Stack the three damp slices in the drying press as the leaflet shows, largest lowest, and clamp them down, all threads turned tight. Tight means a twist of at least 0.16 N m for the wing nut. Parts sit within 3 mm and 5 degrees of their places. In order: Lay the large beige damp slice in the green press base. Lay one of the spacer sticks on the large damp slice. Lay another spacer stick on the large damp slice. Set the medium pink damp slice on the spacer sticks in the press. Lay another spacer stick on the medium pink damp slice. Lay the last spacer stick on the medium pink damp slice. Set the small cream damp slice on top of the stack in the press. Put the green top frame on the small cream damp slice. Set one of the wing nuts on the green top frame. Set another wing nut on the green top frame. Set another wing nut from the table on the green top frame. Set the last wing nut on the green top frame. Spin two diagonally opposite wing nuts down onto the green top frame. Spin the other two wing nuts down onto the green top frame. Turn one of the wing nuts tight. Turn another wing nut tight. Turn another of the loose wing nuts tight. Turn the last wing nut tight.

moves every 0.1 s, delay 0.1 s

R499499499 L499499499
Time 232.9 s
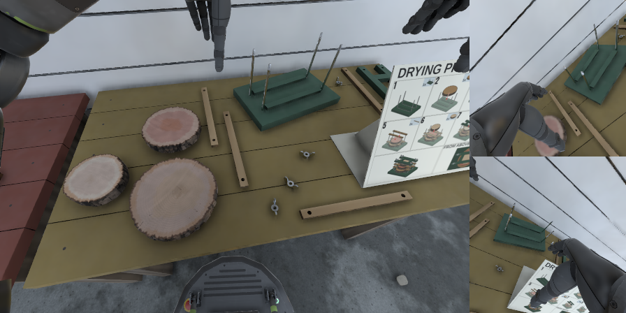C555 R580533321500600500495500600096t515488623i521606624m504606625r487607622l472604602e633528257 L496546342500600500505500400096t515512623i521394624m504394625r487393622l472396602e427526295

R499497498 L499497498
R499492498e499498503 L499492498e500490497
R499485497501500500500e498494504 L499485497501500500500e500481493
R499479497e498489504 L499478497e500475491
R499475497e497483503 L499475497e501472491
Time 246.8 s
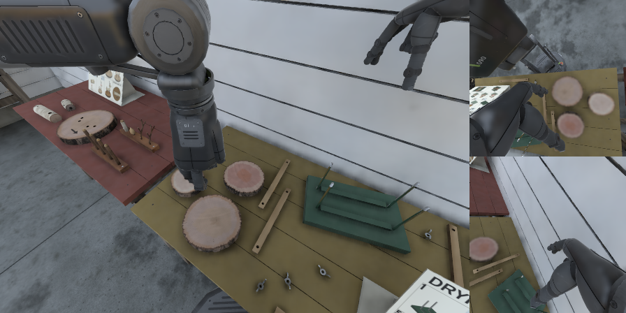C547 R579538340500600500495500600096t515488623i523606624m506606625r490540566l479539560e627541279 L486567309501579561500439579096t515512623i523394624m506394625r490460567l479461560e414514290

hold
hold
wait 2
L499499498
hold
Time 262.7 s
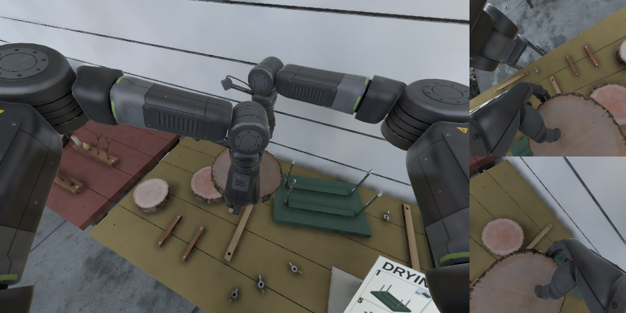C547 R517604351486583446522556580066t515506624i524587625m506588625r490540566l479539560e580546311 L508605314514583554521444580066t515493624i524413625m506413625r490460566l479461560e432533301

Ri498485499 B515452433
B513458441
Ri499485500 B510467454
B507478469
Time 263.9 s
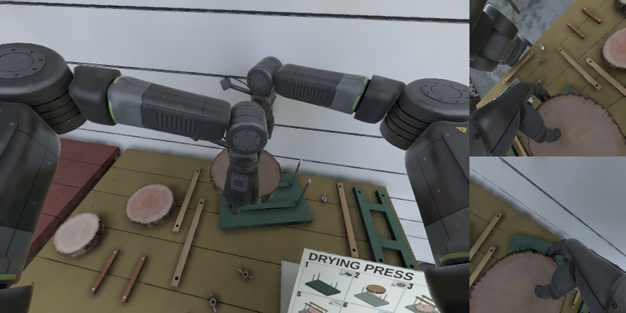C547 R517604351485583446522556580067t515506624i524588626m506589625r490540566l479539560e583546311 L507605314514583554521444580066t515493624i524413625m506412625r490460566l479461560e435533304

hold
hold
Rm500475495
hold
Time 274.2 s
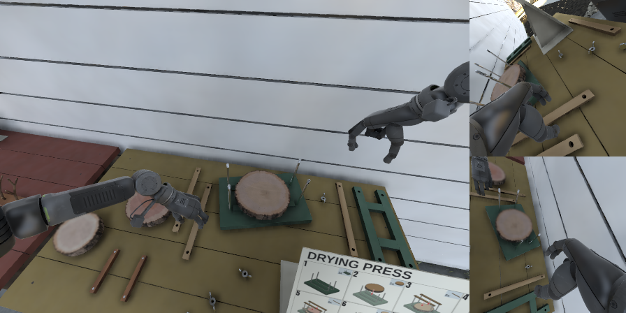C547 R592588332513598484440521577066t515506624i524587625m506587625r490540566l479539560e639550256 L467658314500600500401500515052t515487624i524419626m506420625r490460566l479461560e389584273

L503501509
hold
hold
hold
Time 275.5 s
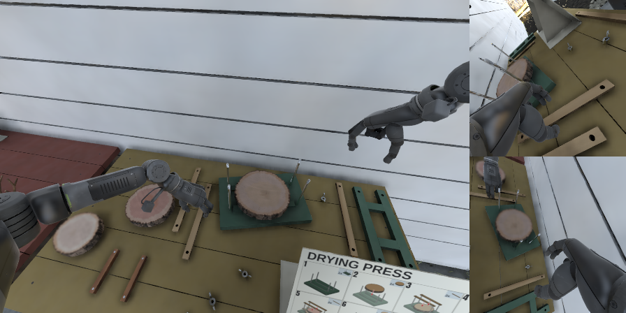C547 R592588332512598484440521577066t515506624i524587625m506587625r490540566l479539560e639550256 L469658323499600500401499515052t515487624i524419626m506420625r490460566l479461560e394585279

L500507499t500497500i500503500m500503500
L500514500t500491500i500508500m500508500
L500518500500500499500t500488500i500512500m500512500
L499516500t500489500i500512500m500512500
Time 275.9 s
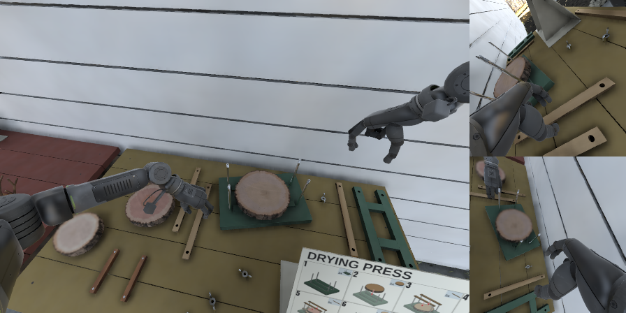C547 R592588332512598484440521577066t515506624i524587625m506587625r490540566l479539560e639550256 L469662323499600500401499516042t515482624i524424626m506425625r490460566l479461560e395587279

L500513499t500490500m500507500
L500510499t500497500i500506500m500505500
L499507499t500497500m500503500
L499505499t500498499i500503499
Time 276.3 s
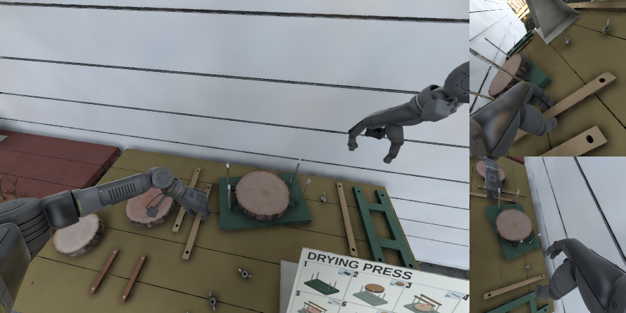C547 R592588332512598484440521577066t515506624i524587625m506587625r490540566l479539560e639550256 L469667323500600500401500516022t515472624i524435626m506435625r490460566l479461560e397590279

Lt501488497i499506498m500506498r500500498l500500498
L499500499t501481494i498510497m500509496r500500497l501500497
Lt501480494m500509496
Lr500500497l501499497
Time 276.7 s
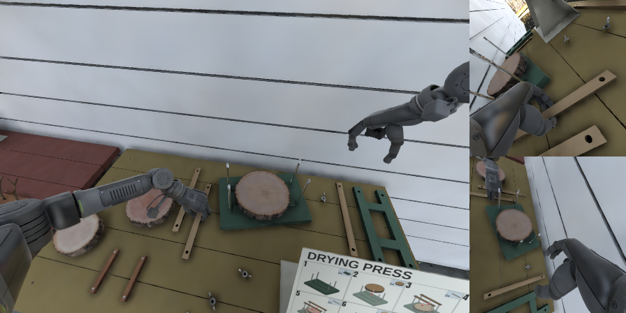C547 R592588332512598484440521577066t515506624i524587625m506587625r490540566l479539560e639550256 L469668323500600500401500515017t515470624i523438625m506437625r490460564l479461558e397590279

Lt501483495m500508497r500500497
Lt501486496i499508498m500507498l500500498
Lt501488496i500506498m500506498r500500497l500500498
Lt501489497m499505498l500500498
Lt501491498i500505499m499504498r500499497l500499498
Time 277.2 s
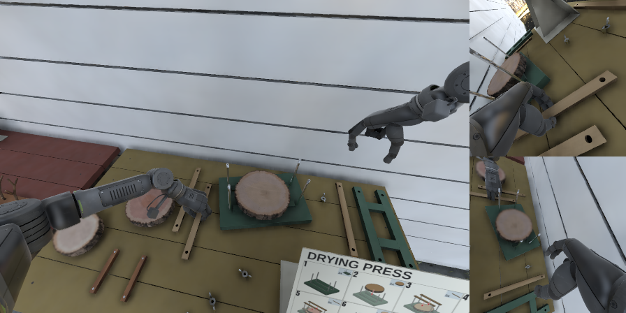C547 R592588332512598484440521577066t515506624i524587625m506587625r490540566l479539560e639550256 L469668323500600500401500515017t515470624i524438625m507437625r490460560l479460554e397590279

Lt501492498i499504499l500499498
Lr500499498
Lt501492498l502503502
hold
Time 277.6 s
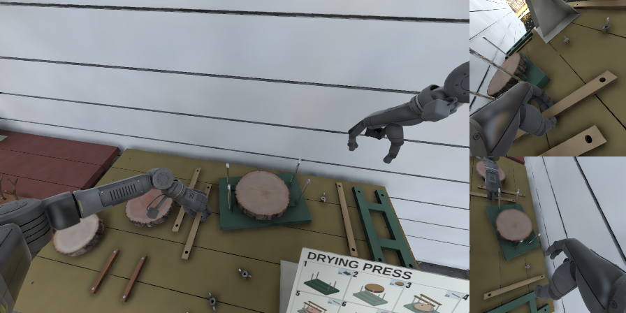C547 R592588332512598484440521577066t515506624i524587625m506587625r490540566l479539560e639550256 L469668323500600500401500515018t515470624i523437625m506437625r490459557l478459552e397590279

hold
hold
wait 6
L500492499
L500483500500498500500e494490501
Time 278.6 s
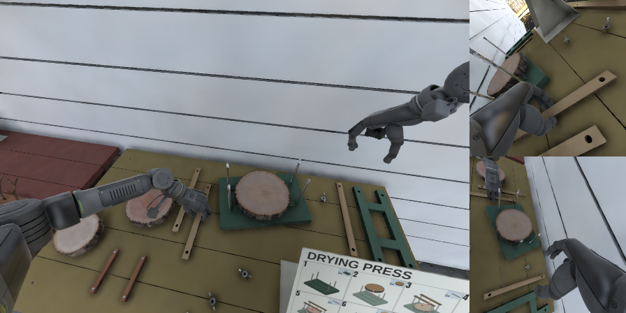C547 R592588332512598484440521577066t515506624i524587625m506587625r490540566l479539560e639550256 L469668323500600500401500515018t515470624i523437625m506437625r491459557l480462554e397590279

L503469501500493500500e489482501
L506458500500487500500e486478499
L511447500500480499500e483474497
L513441500499475499500
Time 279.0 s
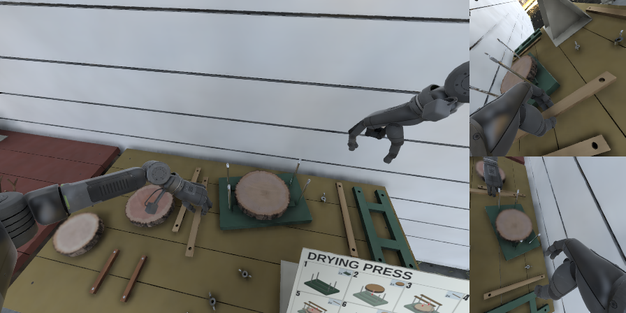C547 R592588332512598484440521577066t515506624i524587625m506587625r490540566l479539560e639550256 L471655323500600500400500503018t515470624i523437625m506437625r491459557l480462554e393585279

L515437501499472499500
L516437501499470500500
L516438501499469500500
L517439501499468499500
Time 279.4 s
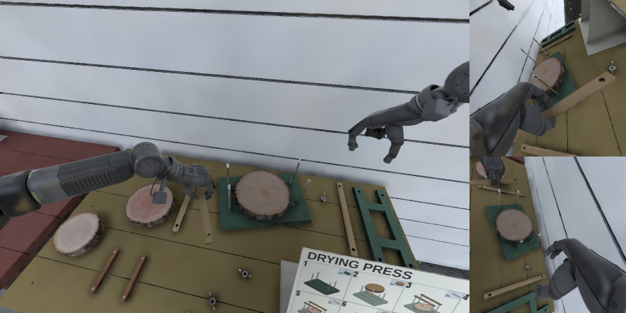C547 R592587332512598484440521577066t515506624i524587625m506587625r490540566l479539560e639550256 L477631324500600500406500465018t515470624i523437625m506437625r491459557l480462554e388574278

L521443502500468499500
L526449503500469499500
L535462504499469500500e535487535
L544475505499468500500e550491542
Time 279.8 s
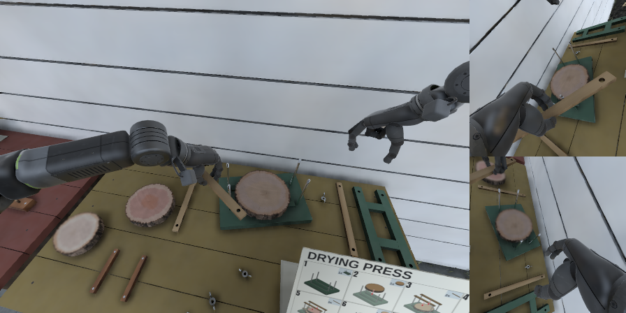C547 R592587332513598484440521577066t515506624i524587625m506587625r490540566l479539560e639549256 L487609326501600500429501429018t515470624i523437625m506437625r491459557l480462554e392566284

L554488506499468500500e567497545
L559497506500469499500e576502540
L560507506500469499500e582506532
L557514505500469500500e583510522
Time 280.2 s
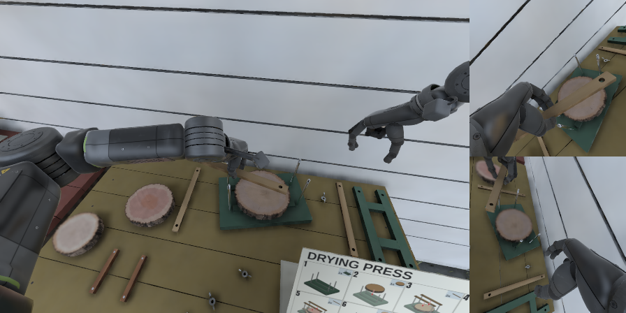C547 R592587332512598484440521577066t515506624i524587625m506587625r490540566l479539560e639550256 L508605329501600500465500406018t515470624i523437625m506437625r491459557l480462554e415565301

L549521504500471500500e577514512
L541522503500475500500e566515504
L529520502500482499500e546511500
L518513501500488499500e532508498
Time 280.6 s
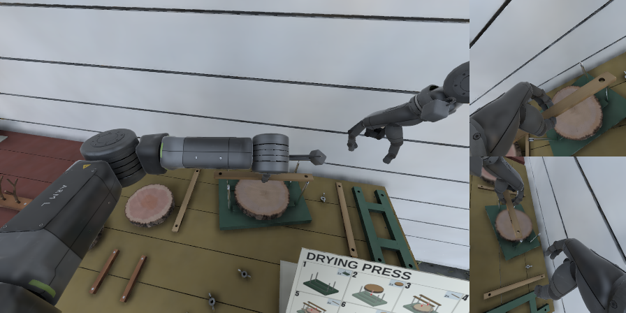C547 R592588332512598483440521577066t515506624i524587625m506587625r490540566l479539560e638549256 L527614331501600499502499400018t515470624i523437625m506437625r491459557l480462554e444569307

L508507500e518505498
L502502499500498500500e508502499
hold
L499499499501500500500
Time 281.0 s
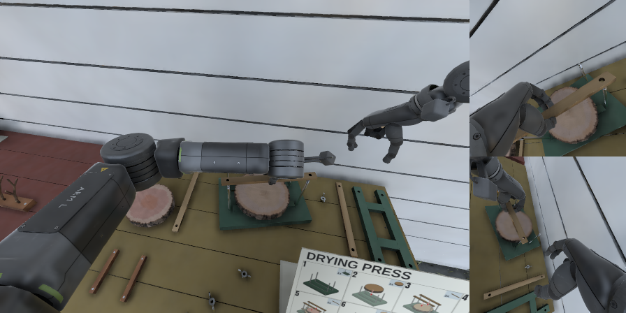C547 R592588332512598484440521577066t515506624i524587625m506587625r490540566l479539560e638549256 L530617332501600499510499400018t515470624i523437625m506437625r491459557l480462554e452572307

hold
L499498499
L499500499
L500503498500499500500
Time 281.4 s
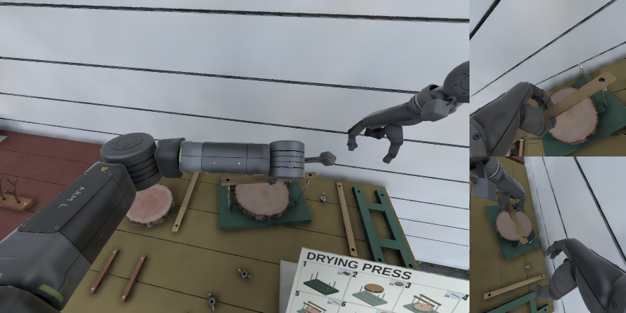C547 R592588332512598484440521577066t515506624i524587625m506587625r490540566l479539560e638549256 L530617332501600500510500400018t515470624i523437625m506437625r491459557l480462554e452571307

L501504498
L500502498
hold
hold
